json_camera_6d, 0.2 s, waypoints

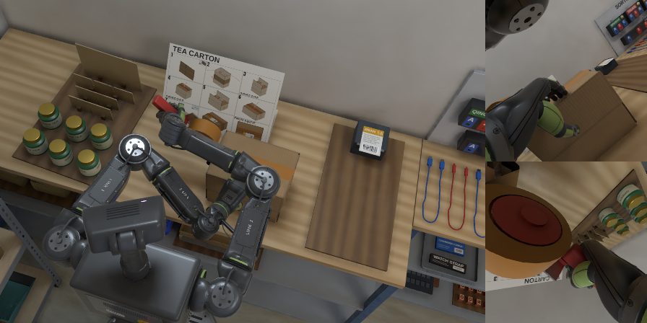R -191 -181 1613, 29 -73 61, -59 37 72, 0, tips 9 56 108, 20 35 77, 6 37 76, -8 25 74, -19 26 73. L 12 99 1588, 28 -2 96, -48 86 16, 72, tips 15 -4 124, 21 -90 125, 4 -91 125, -13 -91 122, -27 -90 109. Base. Camera 1582, 7 -52 -85
{"right": {"position": [-0.191, -0.181, 1.613], "rotation": [0.755, 0.569, 0.326, -0.589, 0.370, 0.719], "gripper": 0.000, "thumb": [0.009, 0.056, 0.108], "index": [0.020, 0.035, 0.077], "middle": [0.006, 0.037, 0.076], "ring": [-0.008, 0.025, 0.074], "little": [-0.019, 0.026, 0.073]}, "left": {"position": [0.012, 0.099, 1.588], "rotation": [0.829, 0.509, -0.232, -0.485, 0.861, 0.155], "gripper": 0.072, "thumb": [0.015, -0.004, 0.124], "index": [0.021, -0.090, 0.125], "middle": [0.004, -0.091, 0.125], "ring": [-0.013, -0.091, 0.122], "little": [-0.027, -0.090, 0.109]}, "base": [0.000, 0.000, 0.000]}

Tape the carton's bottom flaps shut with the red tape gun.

{"right": {"position": [-0.175, -0.181, 1.603], "rotation": [0.725, 0.580, 0.372, -0.633, 0.347, 0.692], "gripper": 0.000, "thumb": [0.011, 0.075, 0.095], "index": [0.020, 0.033, 0.072], "middle": [0.007, 0.035, 0.068], "ring": [-0.008, 0.026, 0.070], "little": [-0.017, 0.026, 0.069]}, "left": {"position": [0.011, 0.104, 1.596], "rotation": [0.830, 0.510, -0.227, -0.496, 0.860, 0.118], "gripper": 0.057, "thumb": [0.015, -0.004, 0.124], "index": [0.021, -0.086, 0.125], "middle": [0.004, -0.073, 0.124], "ring": [-0.013, -0.091, 0.122], "little": [-0.027, -0.092, 0.109]}, "base": [0.000, 0.000, 0.000]}
